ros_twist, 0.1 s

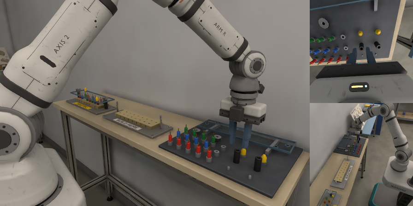R 585 -205 77, 1 0 -100, 15 -99 0, 28. Base. Camera 48 -515 373, 58 76 -29, 80 -61 -1

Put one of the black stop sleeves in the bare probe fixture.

twist: {linear: {x: -0.004, y: -0.008, z: -0.111}, angular: {x: 0.00, y: 0.00, z: 0.00}}
gripper: {position: 0.028}
cmd_vel: {linear: {x: 0.000, y: 0.000}, angular: {z: 0.00}}
